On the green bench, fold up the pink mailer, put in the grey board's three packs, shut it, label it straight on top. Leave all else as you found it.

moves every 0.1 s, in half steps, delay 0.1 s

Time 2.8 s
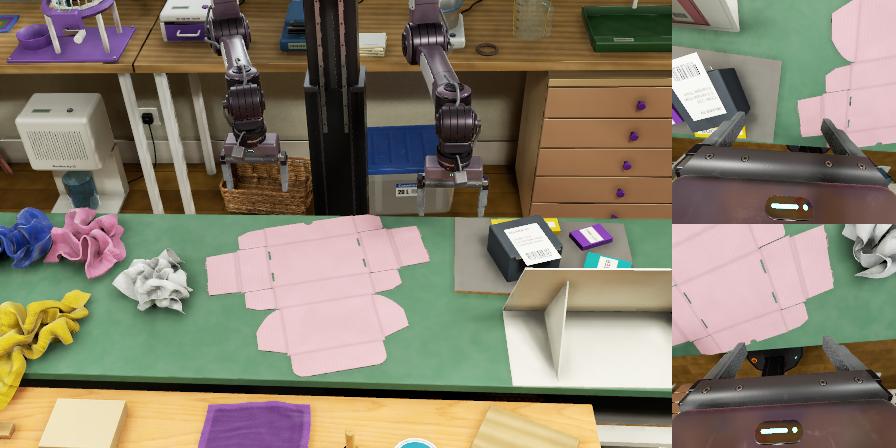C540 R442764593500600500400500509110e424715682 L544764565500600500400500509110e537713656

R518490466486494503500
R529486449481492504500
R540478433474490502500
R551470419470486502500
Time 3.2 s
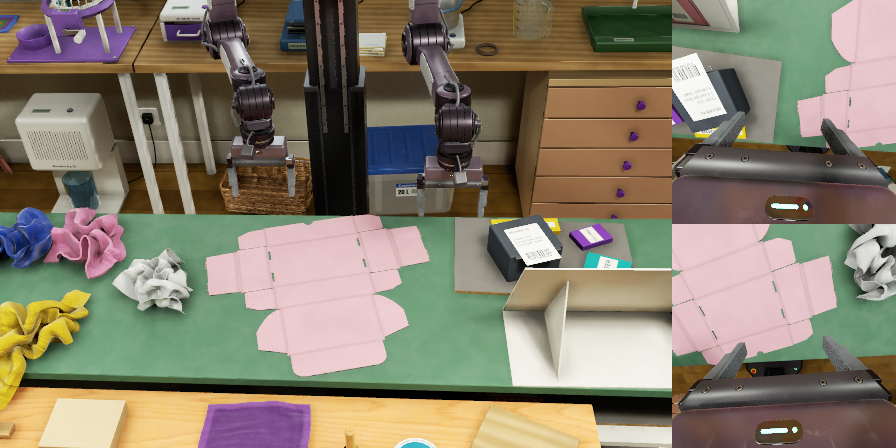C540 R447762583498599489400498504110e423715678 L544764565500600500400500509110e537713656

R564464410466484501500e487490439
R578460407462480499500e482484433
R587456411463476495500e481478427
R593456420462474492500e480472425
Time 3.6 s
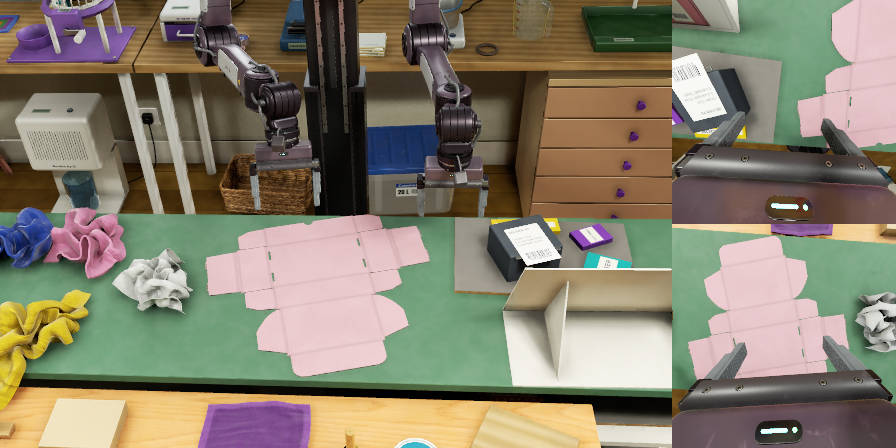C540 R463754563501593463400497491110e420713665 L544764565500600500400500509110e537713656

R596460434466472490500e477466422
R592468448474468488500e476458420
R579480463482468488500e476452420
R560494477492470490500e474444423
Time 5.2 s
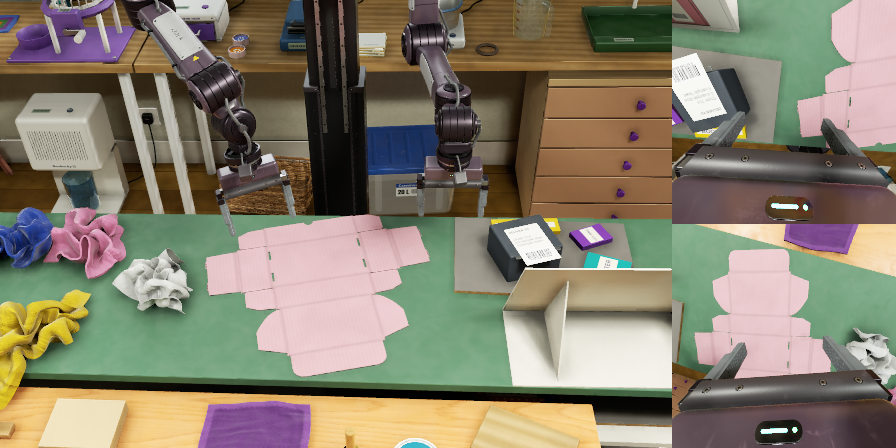C540 R447749546514598484404509475110e398663617 L544764565500600500400500509110e537713656

R456482505509514504500e502476494
R473488504505508503500
hold
hold
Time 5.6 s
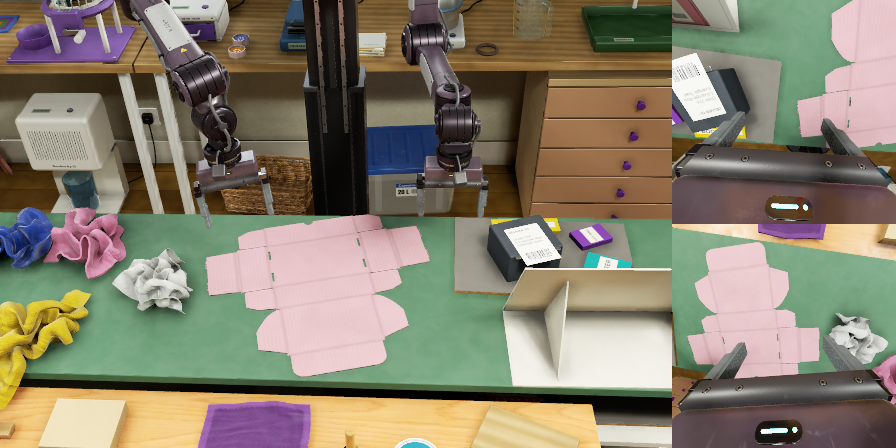C540 R438746546510599489402508484110e397657616 L544764565500600500400500509110e537713656

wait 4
R499498504
hold
R498496506
hold
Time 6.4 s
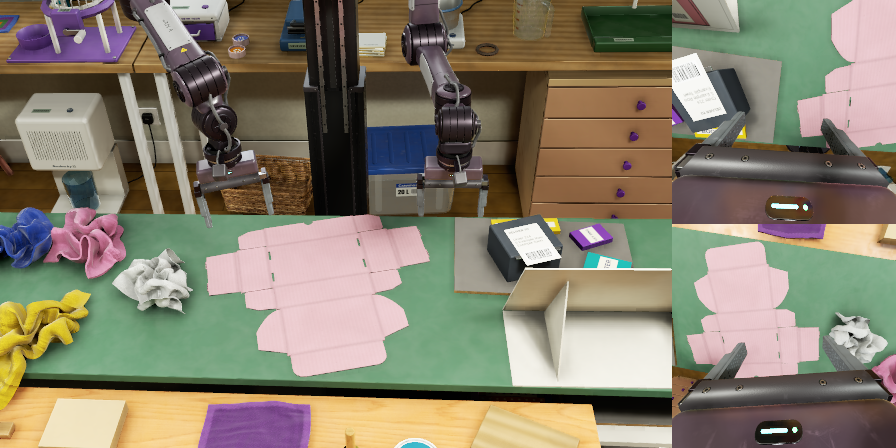C540 R439746546510599489402508483110e397657616 L544764565500600500400500509110e537713656

hold
hold
L500498500
L494494494497500498500
L484484480492500497500
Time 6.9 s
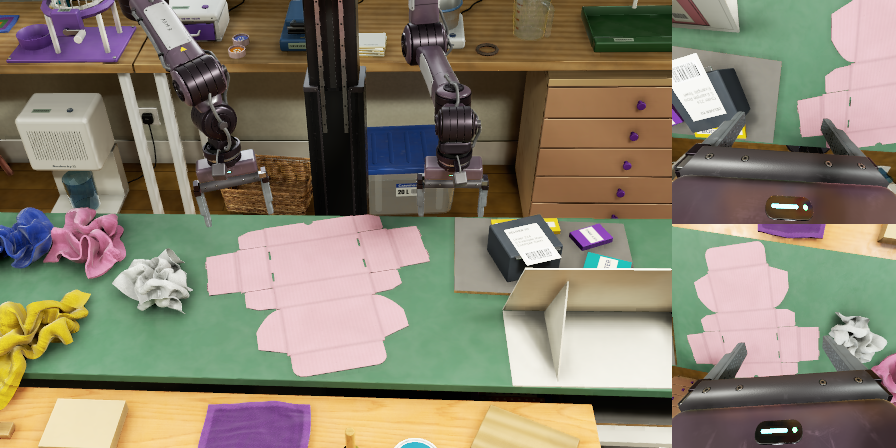C540 R438745547510599489402508483110e396657616 L544764565500600500400500509110e537713656

L473474465485500497500
L458464451479500496500
L443454441473500497500
L424444433468502498500
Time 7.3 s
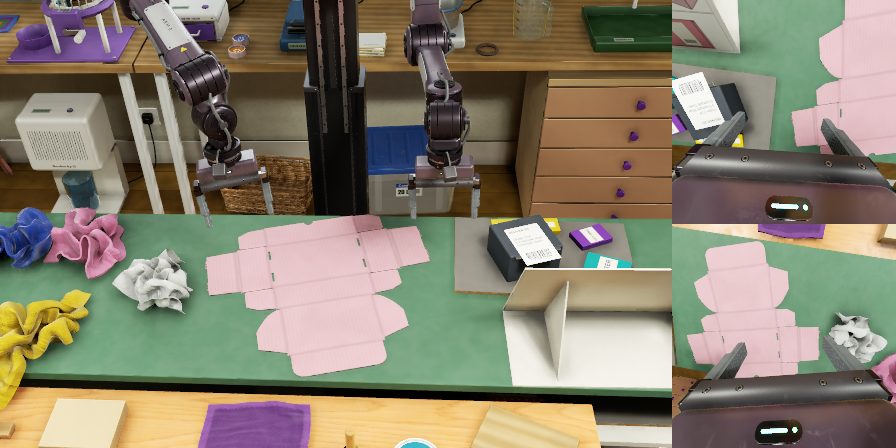C540 R439745547510599489402508483110e396657616 L538759557503599490400504509110e538713654

L405434433464504500500e509488465
L388428438462504506500e513486463
L369422448461506512500e508484462
L354422464462510518500e511484462
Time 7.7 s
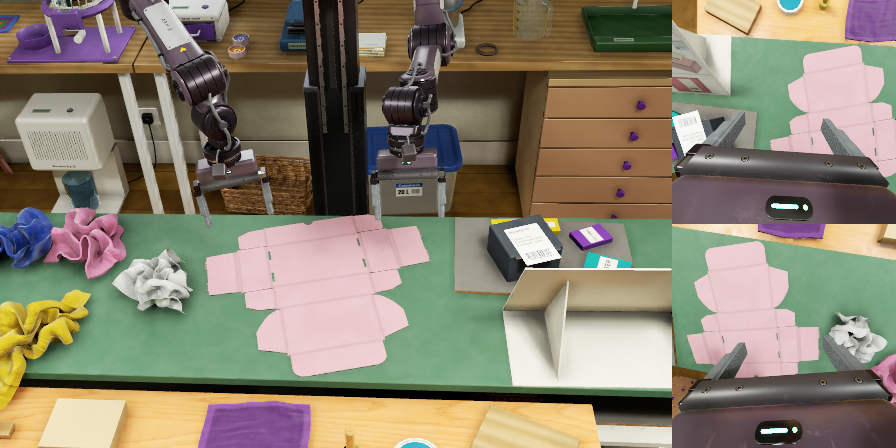C540 R438745547510599489402508483110e396657616 L517745542502593464401505509110e541711648

L372428476465516513500e528478454
R501498503 L415444480469520504500e550466446
L437464487474524500500e558456440
L421478496482534502500e545448432
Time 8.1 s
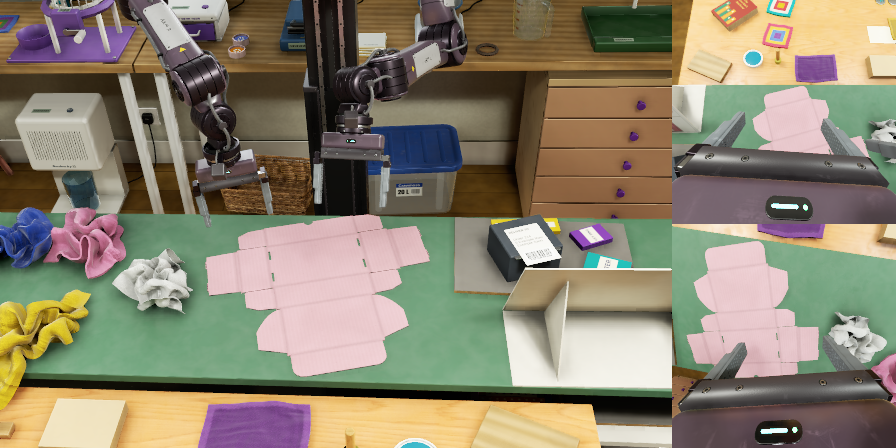C540 R438745546510599489402508484110e396657616 L489730535489579440402503521110e551703635

L407494511492544504500e530440426
L419514528502546504500e525432430
L455534542514540500500e525428437
L499548549526530493500e523426443
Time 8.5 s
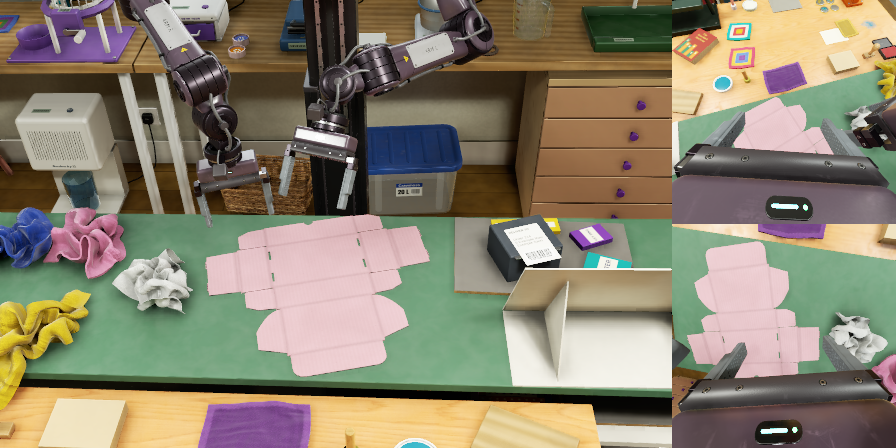C540 R439745546510599489402508483110e396657616 L473730537471576441412502547110e556693624

L538552551534520489500e522428452
L571550549538510486500e522430459
L591542543540500483500e519432467
L603532539539492480500e515438474
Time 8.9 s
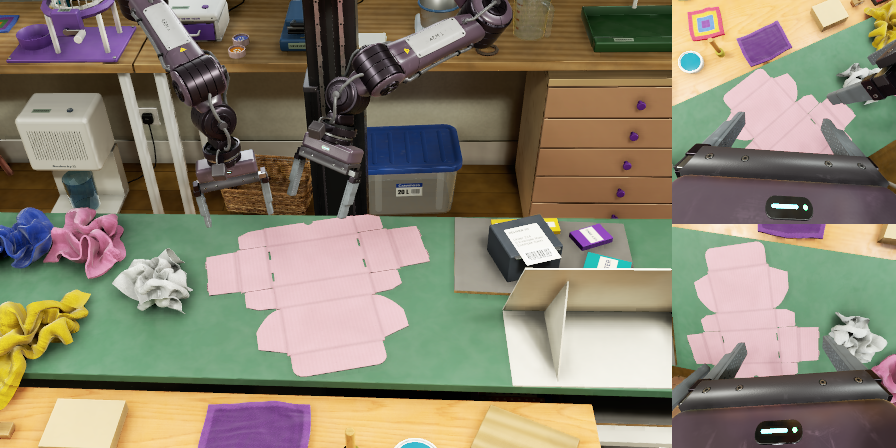C540 R438746546510599489402508483110e396657616 L478741547469588465420496560110e563678614

L605520538537488481500e513444480
L601510533531484482500e511452483
L587500528525484483500e506460487
L571496523520486487500e502468489
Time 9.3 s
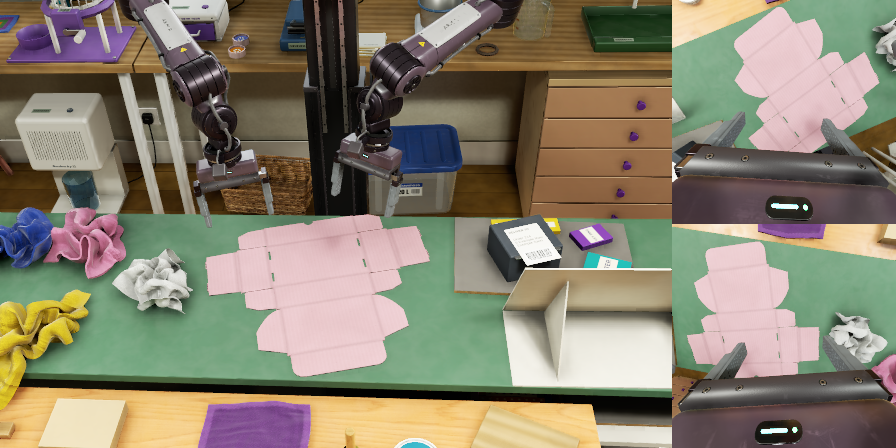C540 R439746546510599489402508483110e396657616 L503747555486598490413492549110e569663610

L551496517515488491500e498478492
L530496513509492494500e494486491
L510496507e493498496
L502498504501500498500e491502496
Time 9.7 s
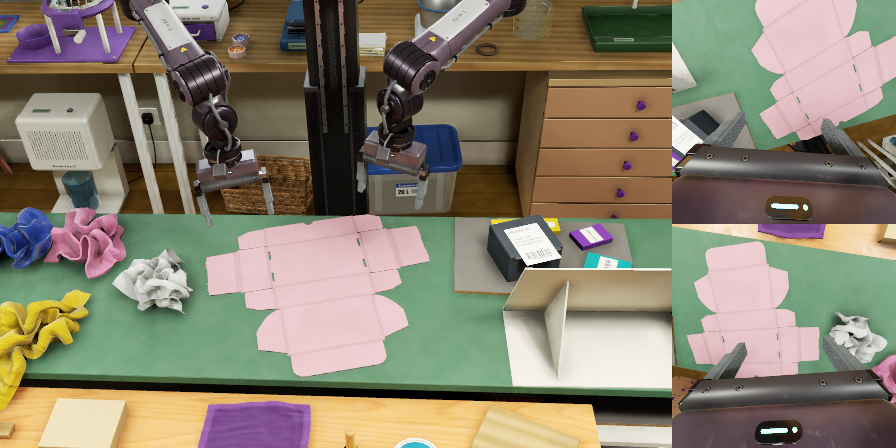C540 R439746546510599489402508483110e396657616 L513746558492600498409493542110e570660610

Le489502495
hold
hold
hold
L498498503
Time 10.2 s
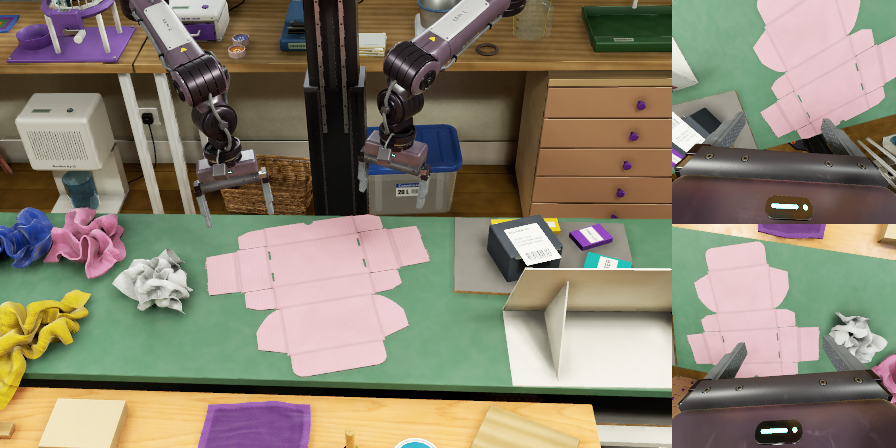C540 R439745546510599489402508483110e396657616 L513746558492600499409493542110e570660609

L498496506
hold
hold
hold
R499502504 L499500502
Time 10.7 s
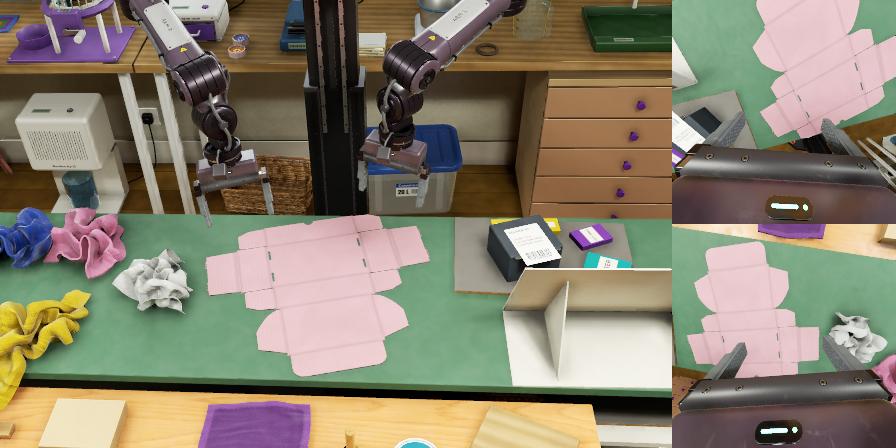C540 R439745546510599489402508483110e396657616 L513746559492600499409493542110e570660610

R499510504e509512497 L499510502e492510495
R498522503e509526497 L499524504e493524496
R499536502e509538497 L501536503e492536497
R501546503e512544496 L499546502e491544496
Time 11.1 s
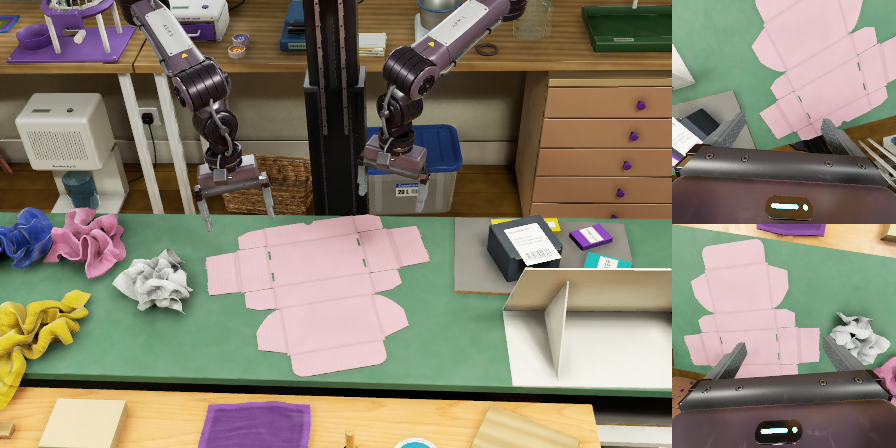C540 R438749546510599489402508484110e396660616 L513750559492600499409493542110e570663609

R501550506e512546496 L499548502e491546496
R499542504e509544497 L501542503e492544497
R498538503e509542497 L499538504e494542498
R498538503e509540497 L499538504e492540497
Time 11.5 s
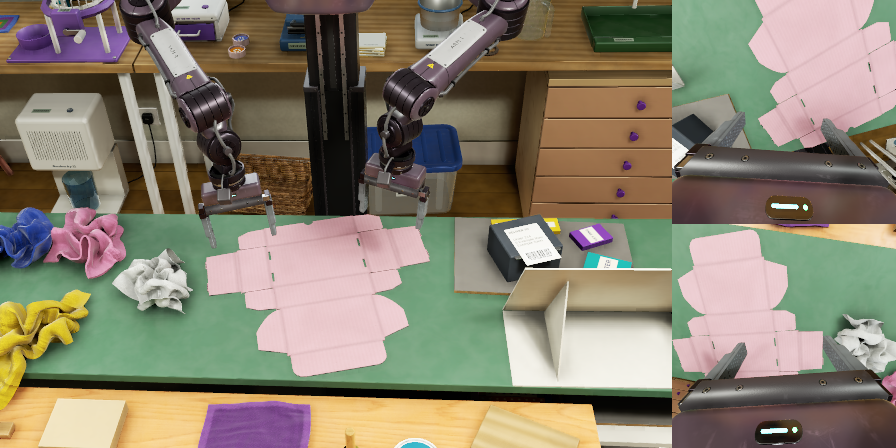C540 R439760546510599489402508483110e397670616 L513760558492600499409493542110e569673609

R499538504e509540497 L501536503e493540496
R501538503e509542497 L501538503e493542496
R499538502e509544497 L501540503e493542496
R501538503e509544497 L499540502e492542497
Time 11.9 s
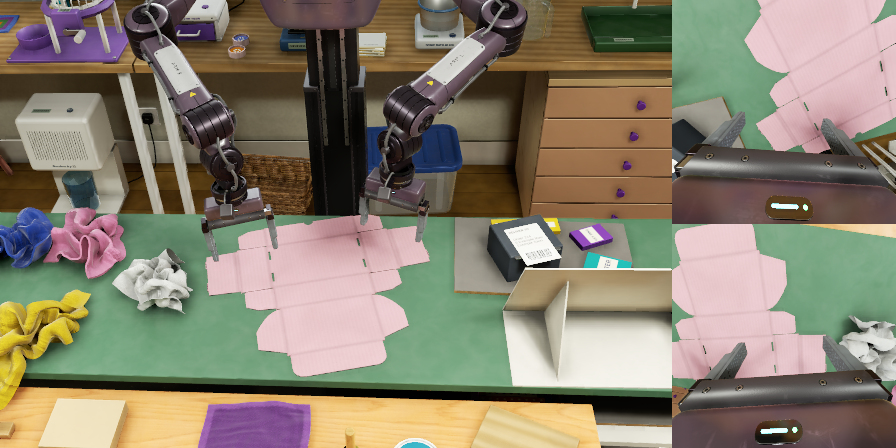C540 R439770546510599489402508483110e397681616 L513771559492600499409493542110e569684609

R499536504e508540496 L499534502e492540497
R499528504e505534496 L499526504e495536497
R498512503e505522496 L499514504e495522497
L499502502
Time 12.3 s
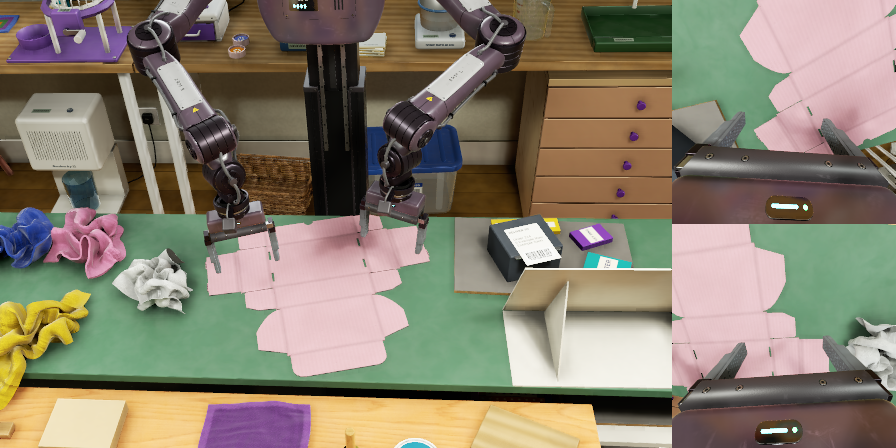C540 R439777547510599489402508483110e396687616 L513777559492600499409493542110e570690609

R501498503
hold
hold
R501502503500502500460 L501502503500494500460
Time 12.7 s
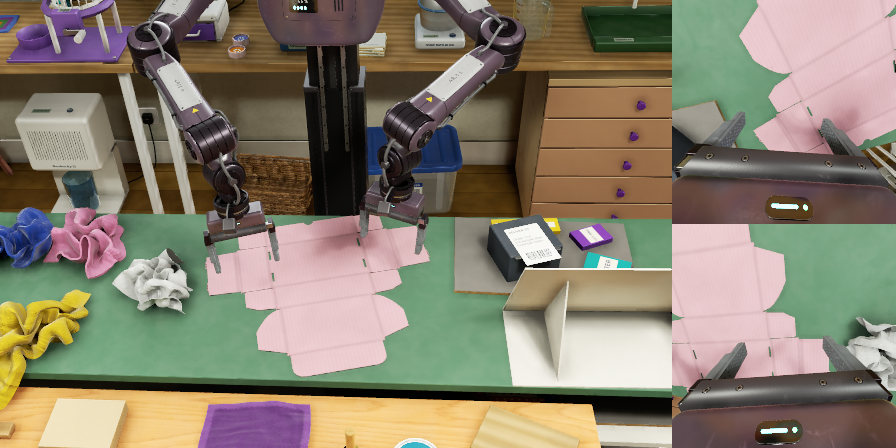C540 R439777547510599489402508483110e396688616 L513777559492600499409493542110e570691609

R501518503500502500460 L501516503503466499460e491500496
R499538502500500500460 L501530503504438501460e486508496
R498558503 L500546500504428501500
R501570503 L500560500504432501460
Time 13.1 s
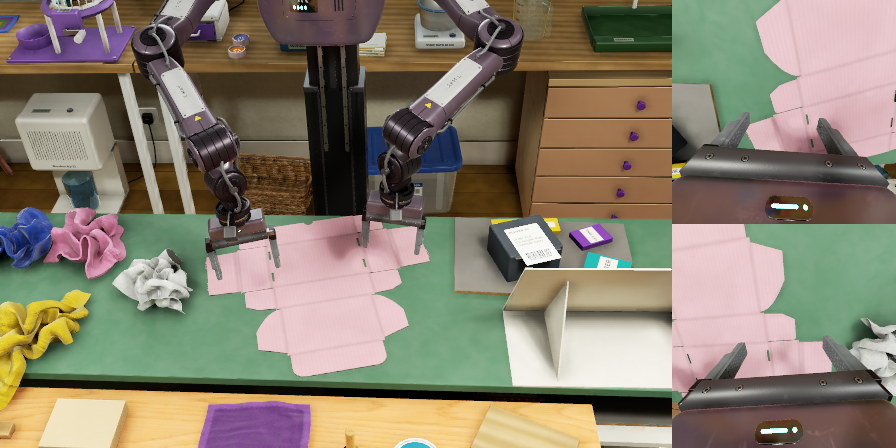C540 R439785546510599490402508484096e399692616 L513783558493600499400493504083e568694609

R502568504498500499460 L499568502503456502473
R502556504 L498568503502484501500
R501542503 L499556504498496499500
R502532504 L498538503
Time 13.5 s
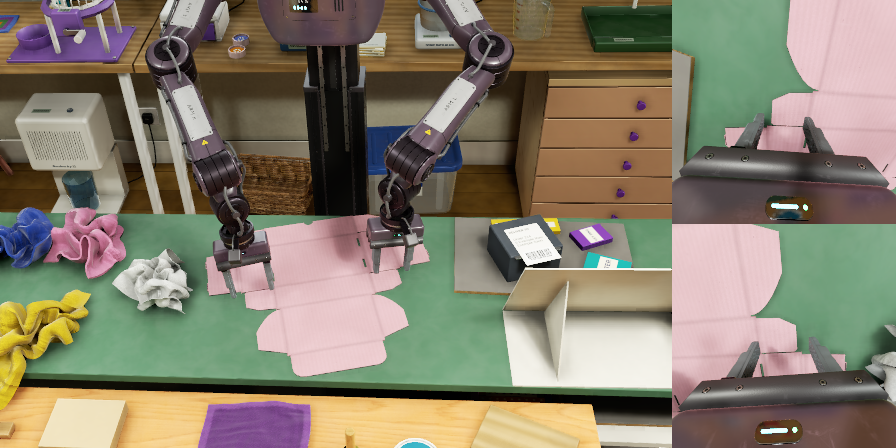C540 R439797546510599489402508484070e403697616 L512797558492600499402492484056e565700610

R499520504 L499524502
R499514504 L498516503
hold
L499510502
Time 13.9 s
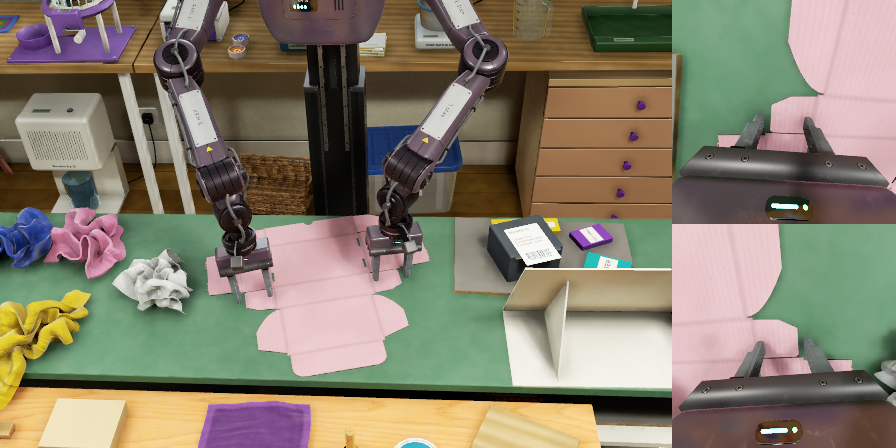C540 R439800546510599489402508484056e407700616 L512801558493600498402493483056e562702611

hold
hold
R504504505 L493504503
R510500507 L489500502
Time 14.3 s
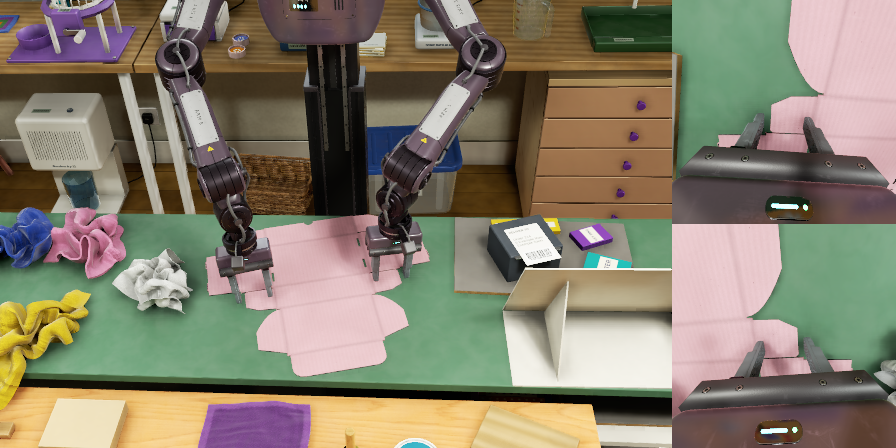C540 R439801546509599489402507484056e408700616 L512801558494600499402494483056e561702610

R514500507 L484500502
R515500510 L480500501499502504500
R510500521502506497500 L482500502499506504500
R497500537506512499500 L484500506499512504500
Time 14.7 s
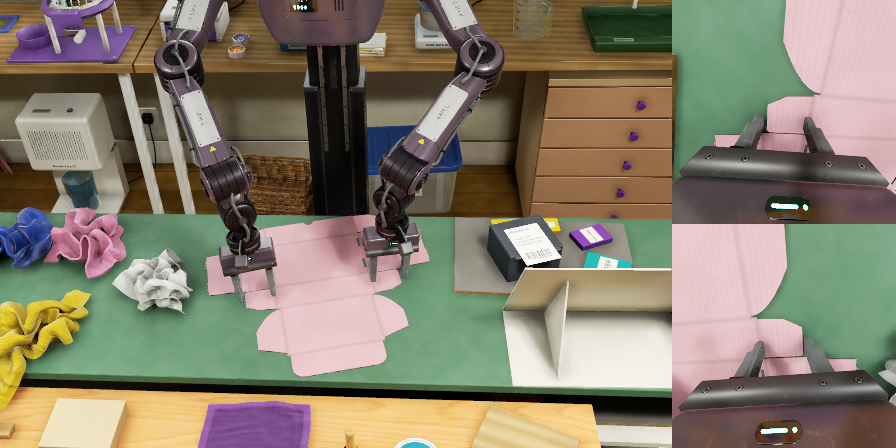C540 R442801548509599489401507486056e406700617 L511801558494600499401494485057e560703610

R486500551508516498500 L483500508499518504500
R485500559511520498500 L479500510499522504500
R483500563511520498500e465504513 L476500511499522504500
R486500561510520499500 L478500512501522503500
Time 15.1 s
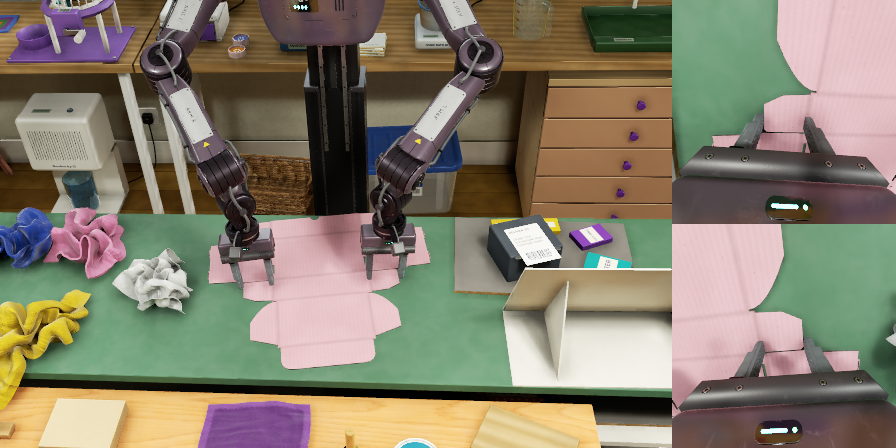C540 R439801558508600494400508498056e399701620 L509801559493600500400493497057e560702609

R489502553510518499500 L480500513501520503500
R491500542508514498500 L483500511501516503500
R491500528 L490500508
R492500512 L497500505
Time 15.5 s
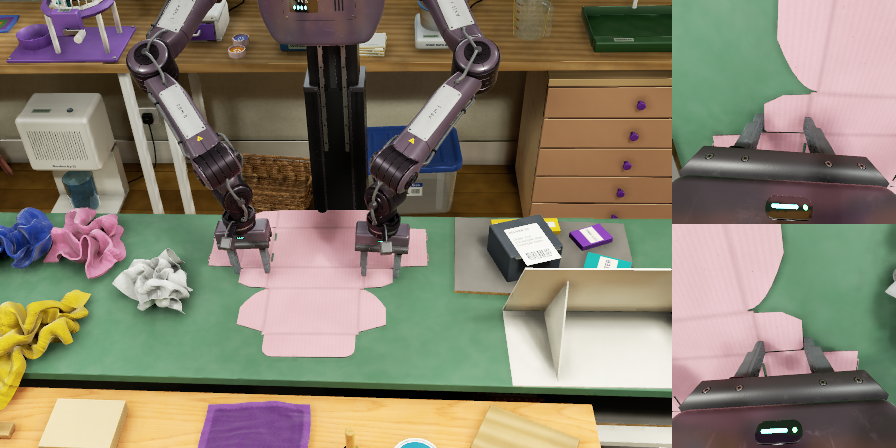C540 R437801568508600499401508510056e392702624 L506801561494600501401494509057e558702609

R493500503 L501500503
R493500503 L502500504
hold
hold
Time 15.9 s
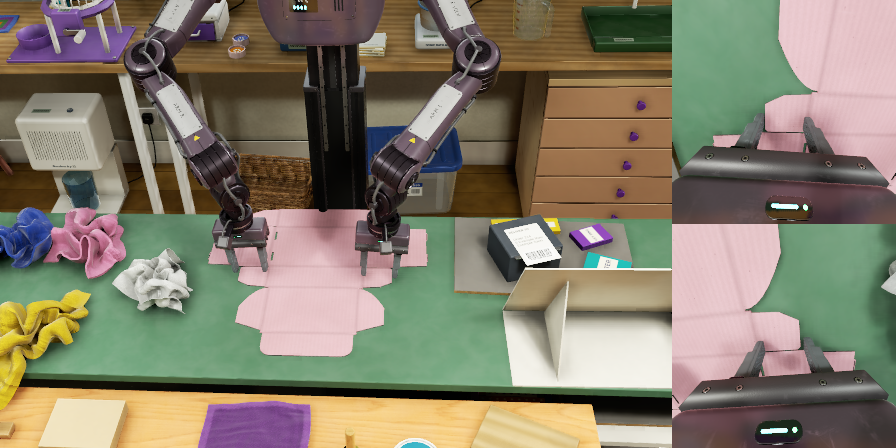C540 R435801568508600499401508510056e390702625 L506801561493600501401493510056e559702609

hold
R512480508499500502500
R524462518
R549470535499498504500
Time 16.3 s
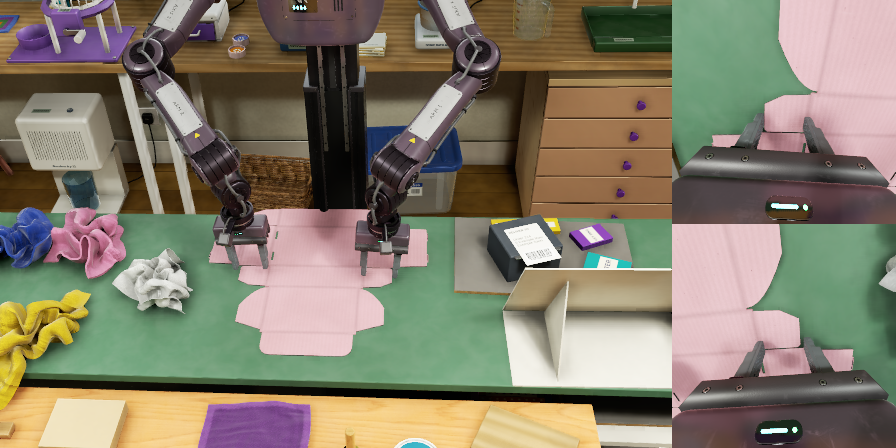C540 R437798570507600499401507510056e390702625 L506801561493600501401493509056e559702609

R570490551500498507500
R580500557502498508500e540510483
R575504554502498508500
R556518539
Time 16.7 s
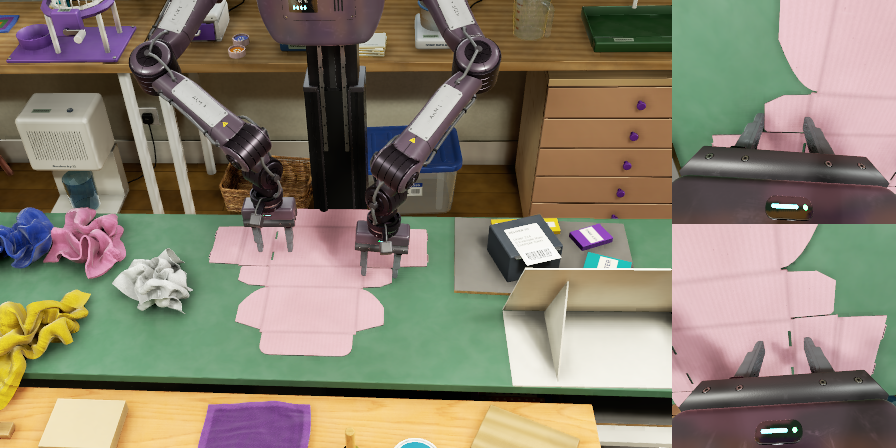C540 R454796581501600500400501509056e396703622 L506801561493600501401492510056e559702609

R531532525501498503500
R513528513
R502514504
R499512502 L494500501500498500500
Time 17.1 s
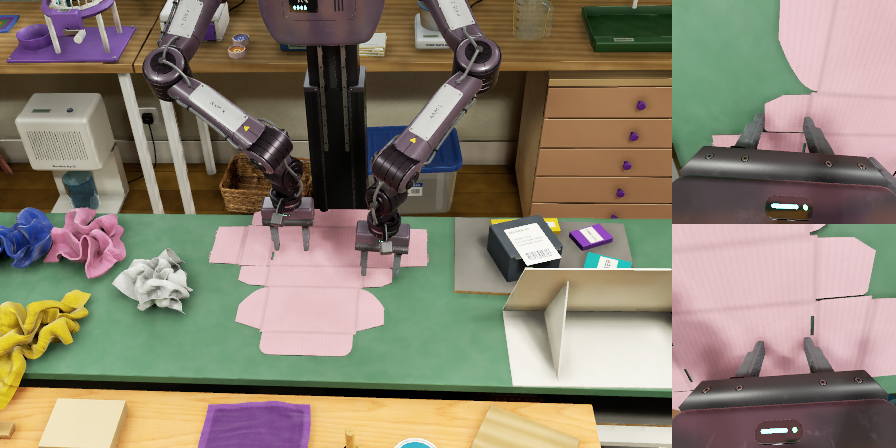C540 R458801585500600500400500508056e399706622 L506801561492600501401492510056e559702609

R499516502 L490500501500496500500
R499520502 L488500500
R499522502 L487498501501498503500
L487494501
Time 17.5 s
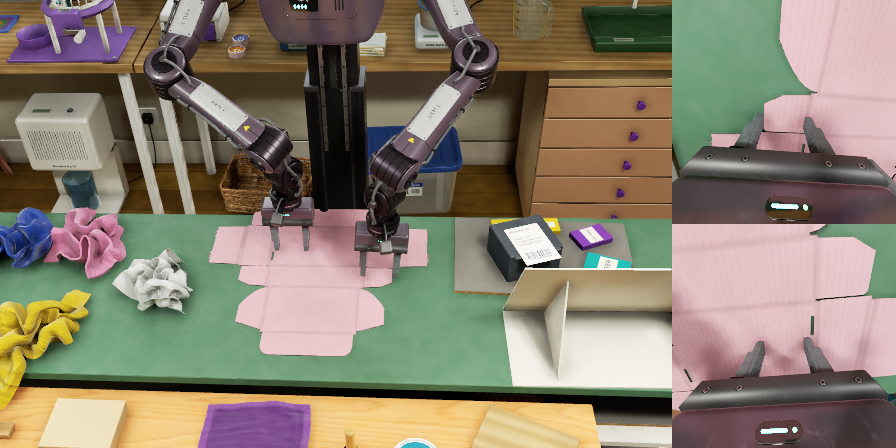C540 R458801585500600500400500508056e400706622 L506801561494600500400493508057e558702609

L487488501
L484478502
L480470501
L472464503
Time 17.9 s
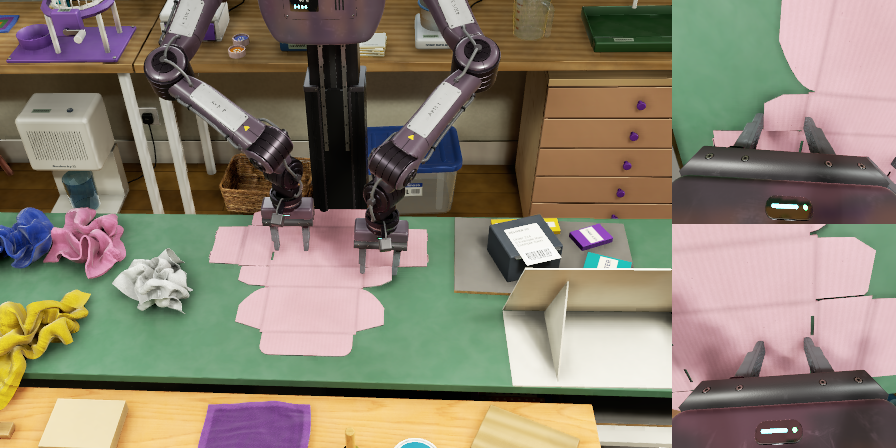C540 R458801585500600500400500508056e400706622 L506798561494600500400494507058e558702609

L462460504
L450460503
L440464504
L432474505500500507500
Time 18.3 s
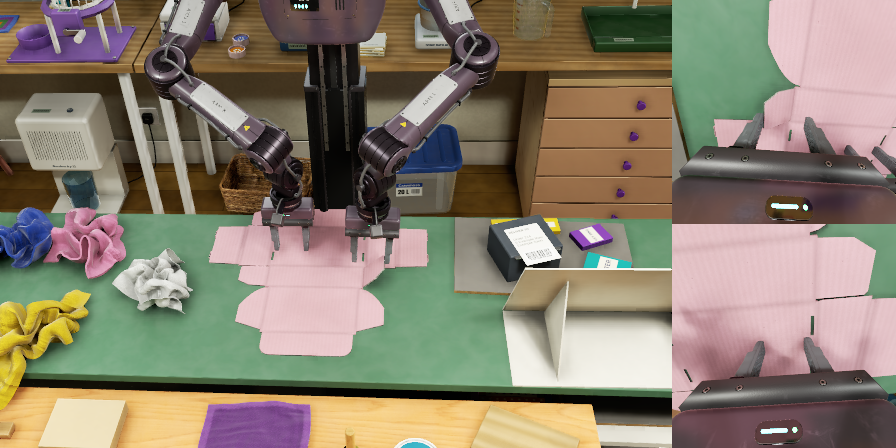C540 R458801585500600500400500508056e400706622 L499788561495600500400495507058e555698606

L427488505500500512500
L430506504500502514500
L438522503503502514500
L453538502501500513500
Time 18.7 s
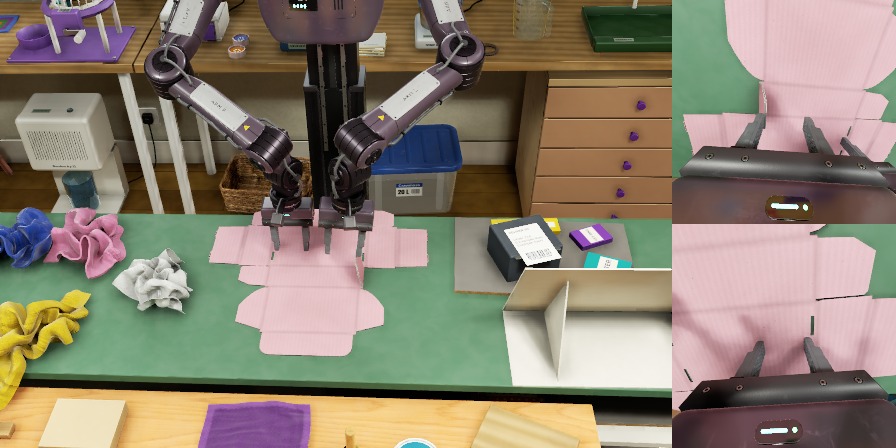C540 R458801585500600500400500508056e400706622 L486786562489599501401489507055e550698605

L468548501500500512500e482518505
L483548501
L490540501
R499522502 L496526502
